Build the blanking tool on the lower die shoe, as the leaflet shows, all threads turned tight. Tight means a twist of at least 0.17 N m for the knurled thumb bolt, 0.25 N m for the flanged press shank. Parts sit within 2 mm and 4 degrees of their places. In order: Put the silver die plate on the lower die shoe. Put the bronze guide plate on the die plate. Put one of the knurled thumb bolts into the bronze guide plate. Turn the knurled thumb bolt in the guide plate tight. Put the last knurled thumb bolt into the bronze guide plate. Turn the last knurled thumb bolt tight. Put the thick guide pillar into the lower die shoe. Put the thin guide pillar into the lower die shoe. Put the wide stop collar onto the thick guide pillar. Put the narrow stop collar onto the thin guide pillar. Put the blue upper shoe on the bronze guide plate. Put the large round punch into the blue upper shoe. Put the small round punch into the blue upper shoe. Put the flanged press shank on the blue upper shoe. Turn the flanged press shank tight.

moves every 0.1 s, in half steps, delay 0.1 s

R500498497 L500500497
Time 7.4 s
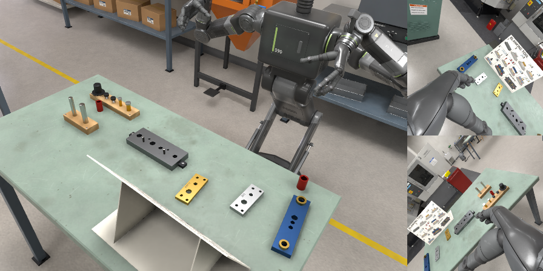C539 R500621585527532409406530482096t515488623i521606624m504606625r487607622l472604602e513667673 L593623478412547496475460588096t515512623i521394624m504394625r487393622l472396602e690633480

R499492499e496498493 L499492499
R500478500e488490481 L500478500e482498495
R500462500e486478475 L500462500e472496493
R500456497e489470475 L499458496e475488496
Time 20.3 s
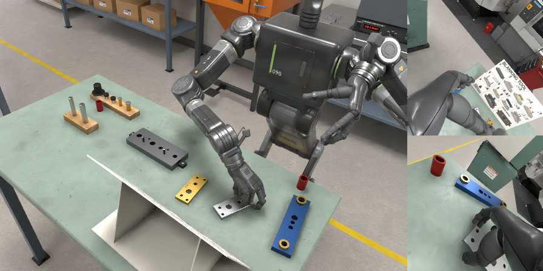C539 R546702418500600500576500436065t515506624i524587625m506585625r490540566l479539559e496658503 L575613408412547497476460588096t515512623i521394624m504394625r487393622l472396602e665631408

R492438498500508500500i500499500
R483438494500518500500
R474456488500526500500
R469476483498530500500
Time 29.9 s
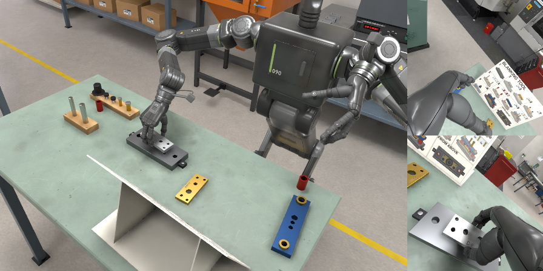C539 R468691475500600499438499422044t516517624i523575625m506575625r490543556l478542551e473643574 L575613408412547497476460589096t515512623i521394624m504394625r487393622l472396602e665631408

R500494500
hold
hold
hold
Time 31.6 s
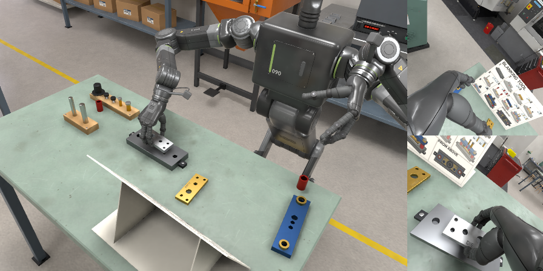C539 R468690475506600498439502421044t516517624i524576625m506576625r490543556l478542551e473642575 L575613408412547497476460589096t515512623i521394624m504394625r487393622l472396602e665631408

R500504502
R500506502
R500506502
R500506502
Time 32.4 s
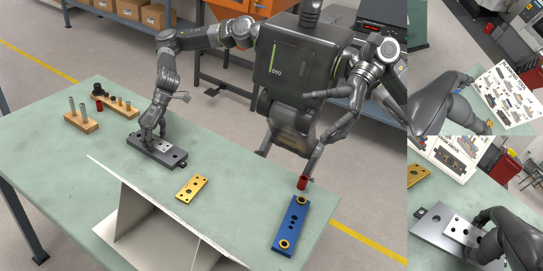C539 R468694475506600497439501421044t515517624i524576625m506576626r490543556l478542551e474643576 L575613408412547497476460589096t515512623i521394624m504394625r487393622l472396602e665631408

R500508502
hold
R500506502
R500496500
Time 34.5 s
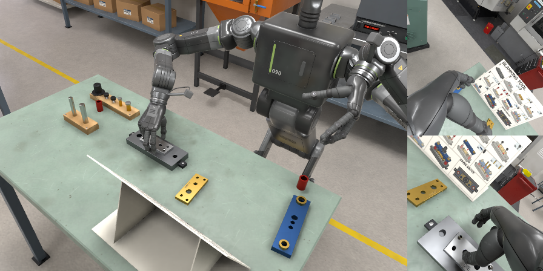C539 R471687464505600497463499407063t515508624i524585626m506585626r490541562l479539557e472644567 L575613408412547497476460589096t515512623i521394624m504394625r487393622l472396602e665631408

R518498449499464504500r500500502l500500502
R518500449498462502500
R517500451498464502500r500499501
R519500453498464502500r500499501
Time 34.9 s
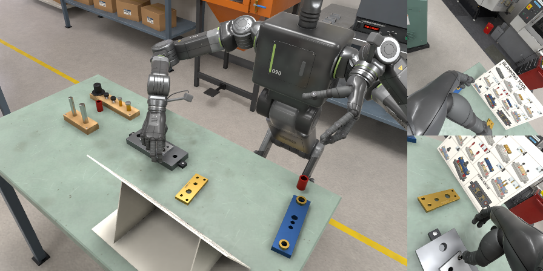C539 R475687453504600498490498401062t515509624i524585626m506585626r490541565l478540559e471647557 L575613408412547497476460589096t515512623i521394624m504394625r487393622l472396602e665631408

R522500456500464502500
R524498458500464502500r500500501
R527498463500464502500
R527500469499464504500
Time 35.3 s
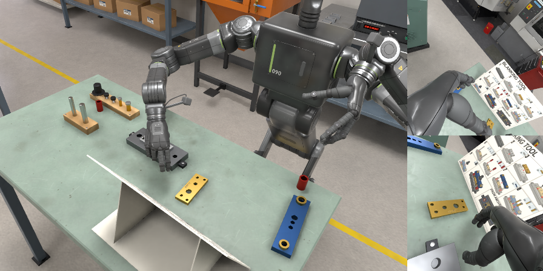C539 R479687443504600499516498401062t515509624i524585626m506585626r490540566l478540559e472649545 L575613408412547497476460588096t515512623i521394624m504394625r487393622l472396602e665631408

R530500474497464503500
R534500477498462502500
R535498479500462502500
R535498479500464502500e508492457
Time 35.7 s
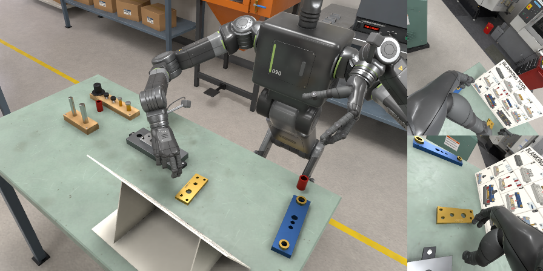C539 R486688437502600499543498410062t515509624i524585626m506585626r490541566l478540559e474650536 L575613408412547497476460589096t515512623i521394624m504394625r487393622l472396602e665631408

R537500482500464502500e510494457
R536500484500464502500
R539500482500464500500
R537498482502464500500
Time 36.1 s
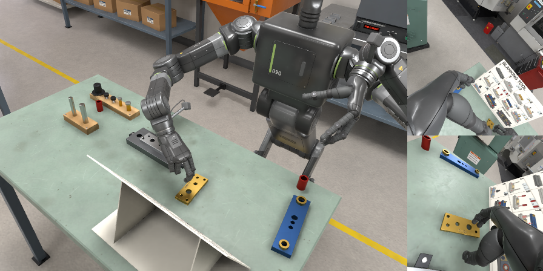C539 R493688433501600499565499424062t515509624i524585626m506585626r490541566l478540559e476649527 L575613408412547497476460588096t515512623i521394624m504394625r487393622l472396602e665631408

R537498482502464502500
R535502483500466502500
R525514489500476500500
R513524495500486500500
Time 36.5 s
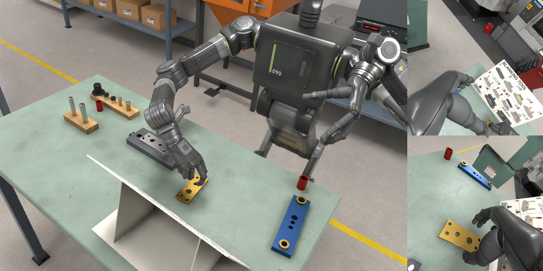C539 R501689428500600500582500443062t515509624i524585626m506585626r490541566l478540559e481648517 L575613408412547497476460588096t515512623i521394624m504394625r487393622l472396602e665631408

R506520501
hold
hold
hold
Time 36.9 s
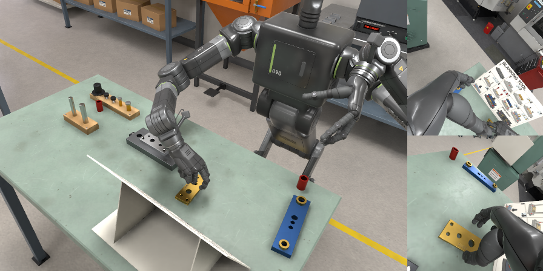C539 R502693428500600500584500446062t515509624i524585626m506585626r490541566l478540559e482650514 L575613408412547497476460588096t515512623i521394624m504394625r487393622l472396602e665631408

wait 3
R499498504
hold
R499498504
hold
hold
R500508502
R500520502
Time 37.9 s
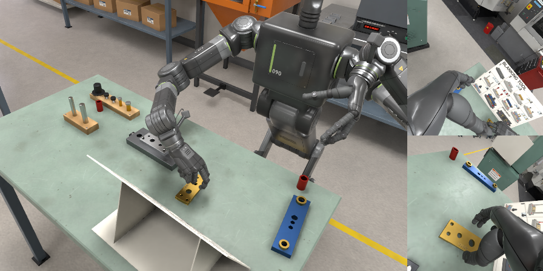C539 R502693428500600500584500446062t515509624i524585626m506585626r490541566l478540559e482650515 L575613408412547497476460588096t515512623i521394624m504394625r487393622l472396602e665631408

R499532504
R499536504
R500530502
R502522502
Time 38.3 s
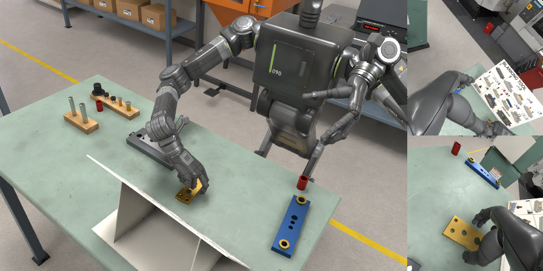C539 R502700428500600500584500446062t515509624i524585626m506585626r490541566l478540559e483653515 L575613408412547497476460588096t515512623i521394624m504394625r487393622l472396602e665631408

hold
R500500502
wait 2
Rt500505500i500496500m500495500
hold
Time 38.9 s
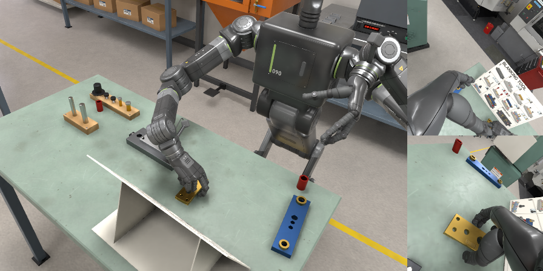C539 R502702428500600500584500446062t515509624i524585626m506585625r490541566l478540559e484654515 L575613408412547497476460589096t515512623i521394624m504394625r487393622l472396602e665631408

Rt500505500i500496500m500495500
Rt500504500i500495500m500495500
Rt500504500i500495500m500495500
Rt500504500i500495500m500495500
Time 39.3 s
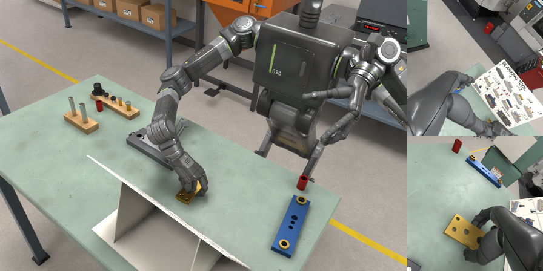C539 R502702428500600500584500446051t515514624i524580626m506580625r490541566l478540559e484654515 L575613408412547497476460588096t515512623i521394624m504394625r487393622l472396602e665631408

Rt500504500i500500499m500500499
Rt500507499i499496499m500496499
Rt501521496i499489498m500489497r500500497l500500498
Rt503533491i498481497m499482495
R499484504t503535489i498480496m499481494r500500497l501500497
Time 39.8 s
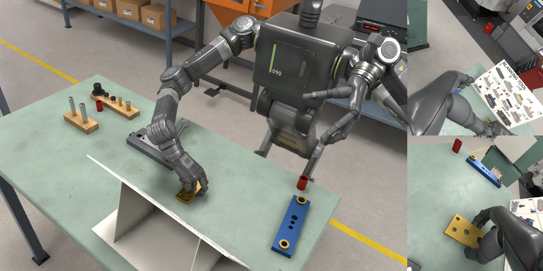C539 R502702428500600500584500446045t515518624i524578625m507578625r490541564l478540558e484654515 L575613408412547497476460588096t515512623i521394624m504394625r487393622l472396602e665631408

R499460504t503536489i498479496m499480494r500500497
R490446506498510500500m500481494l501501498
R478448514500524500500r500500497l501501498e475478531
R468466522500534500500t503537488i499481496r500500497l500500498e472484543
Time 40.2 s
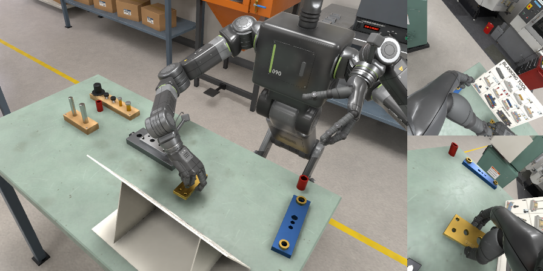C539 R500695429500600500581500442044t515517625i523576625m506576625r490540561l479540555e482652516 L575613407412547497476460588096t515512623i521394624m504394625r487393622l472396602e665631408

R464476523498536500500
R464486523500536500500r500501497l500500498
R465488521500536500500
R467488521500536500500
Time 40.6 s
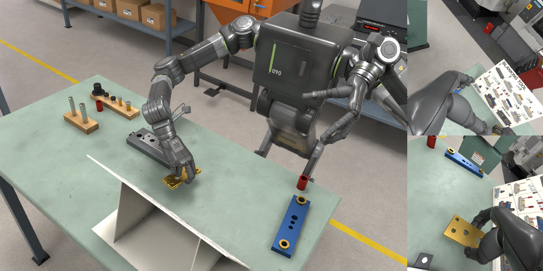C539 R493691433500600500563500423044t515517625i524576625m507576625r490541558l479540553e477650526 L575613408412547497476460589096t515512623i521394624m504394625r487393622l472396602e665631408

R465486521500536500500t504537488r499501499l500501499
R464486523500536500500
R466488525498536502500
R470488526498536502500r500501499l500501499
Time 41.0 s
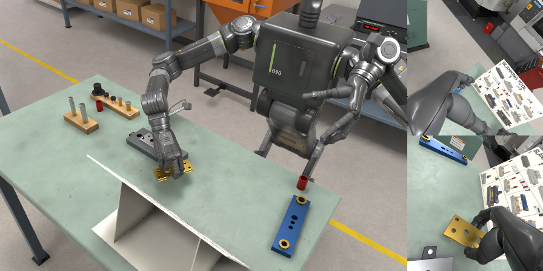C539 R486690437500600500544500410044t515517625i524576626m507576625r490542557l478541552e474649534 L575613408412547497476460588096t515512623i521394624m504394625r487393622l472396602e665631408

R471486530500536500500
R474486533500536500500
R475488537500536500500
R478488542500536500500
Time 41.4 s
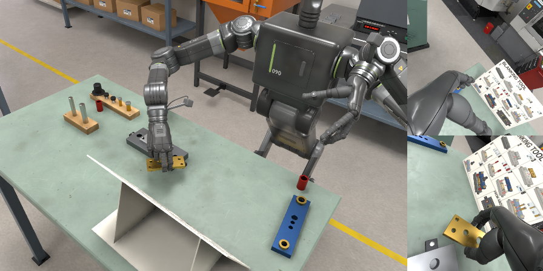C539 R479688444500600500515500401044t515517625i524576626m507576625r490543556l478542551e472648544 L575613408412547497476460589096t515512623i521394624m504394625r487393622l472396602e665631408

R480488545500536500500e493488550
R483486549500538500500e493484550
R486488552500538500500e497486551
R486488552500536500500e499488549
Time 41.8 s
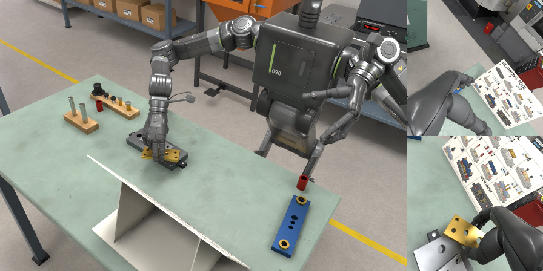C539 R474686454500600499488499401044t515517625i524576626m507576625r490543556l478542551e471646554 L575613408412547497476460589096t515512623i521394624m504394625r487393622l472396602e665631408

R486488552500536500500e500486545
R486488552502536500500
R486486554500536500500
R486488552500536500500
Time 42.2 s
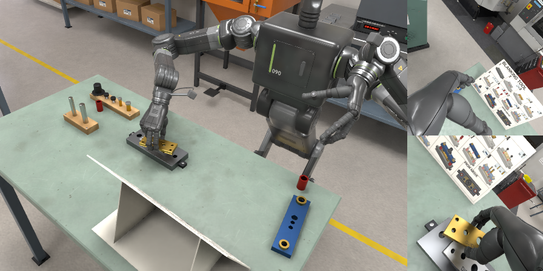C539 R471685465499600500462499408044t515517625i524576626m507576625r490543556l478542551e471643564 L575613408412547497476460589096t515512623i521394624m504394625r487393622l472396602e665631408

R486490552500536500500
R488498544500530500500
R491514529502520500500
R497518514502510500500t505537488m499482495
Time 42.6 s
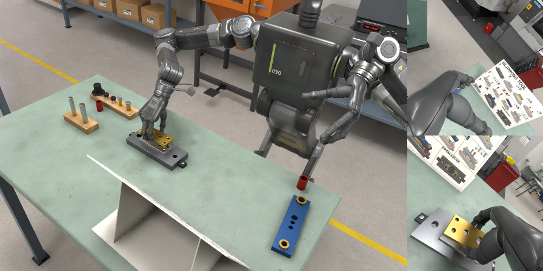C539 R468685475499600499441499419044t515517625i524576626m507576625r490543556l478542551e472641573 L575613408412547497476460589096t515512623i521394624m504394625r487393622l472396602e665631408

R501510504
hold
hold
hold
hold
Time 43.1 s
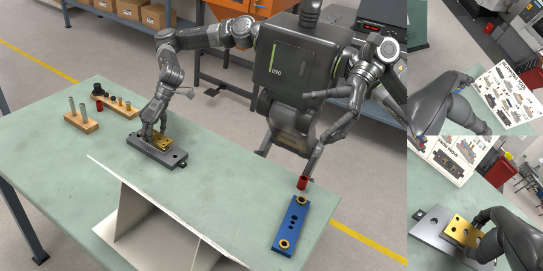C539 R468687475499600500439500421044t517517625i524576626m507576625r490543556l478542551e472641574 L575613408412547497476460589096t515512623i521394624m504394625r487393622l472396602e665631408

hold
R502494498
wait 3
R500496500
R500500500
R500504500500498500500
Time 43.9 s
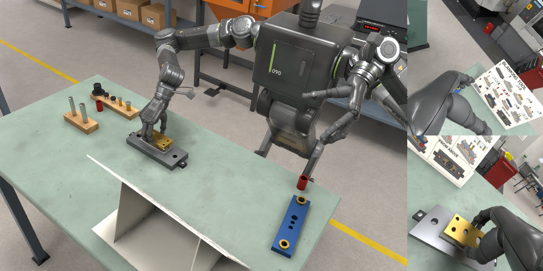C539 R468687475499600500439500421044t517517625i524576626m507576625r490543556l478542551e472642573 L575613408412547497476460589096t515512623i521394624m504394625r487393622l472396602e665631408

R502506500t502537487
R502506500
R502506500
R502506502
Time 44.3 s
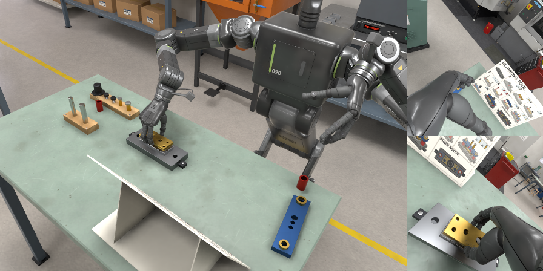C539 R468689475499600500440500420044t516518624i524576626m507576626r490543556l478542551e473642573 L575613408412547497476460589096t515512623i521394624m504394625r487393622l472396602e665631408

R502510502
R500508500
R500506500
R502502500
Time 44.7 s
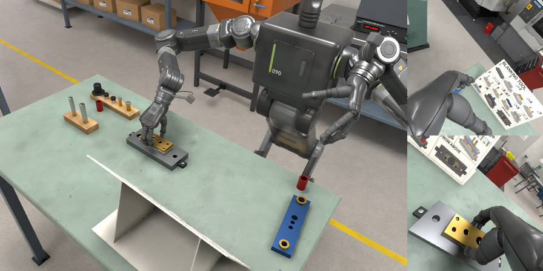C539 R468692475499600500440500420044t516518624i524576626m507576626r490543556l478542551e473643574 L575613408412547497476460589096t515512623i521394624m504394625r487393622l472396602e665631408

R502502500
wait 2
R500504500t501525494i499487497m499488496
R500502500t500506499i500497499m500497499
R502500500t500499500i500501500m500501500
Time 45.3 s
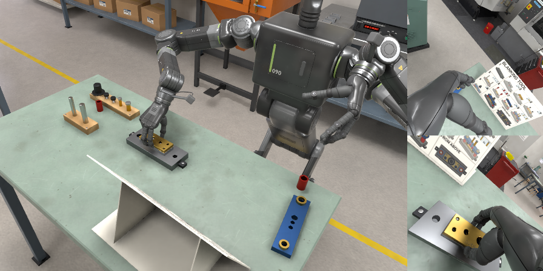C539 R468692475499600500439499420045t516517624i524576625m507576625r490543556l478542551e473643574 L575613408412547497476460589096t515512623i521394624m504394625r487393622l472396602e665631408

R500494500t500499500i500502500m500501500
R500476502t500499500i500502500m500502500
R492460508500498500500t500499500i500502500m500502500
R467458527500492500500t500494500i500506500m500506500r500499502l500499501
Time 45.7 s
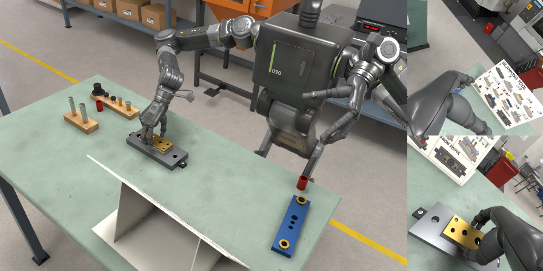C539 R468689475499600500440500420049t516515624i524579625m507579626r490543556l478542551e473643574 L575613408412547497476460589096t515512623i521394624m504394625r487393622l472396602e665631408

R442470548500484500500t500492500i500507500m500507500r500497503l501498505
R423484560500480500500t499494500i500504500m500505500r500498506l500499503
R420494566500478500500t499498500r500499504l501498505
R420498566500478498500r500500503l501499504
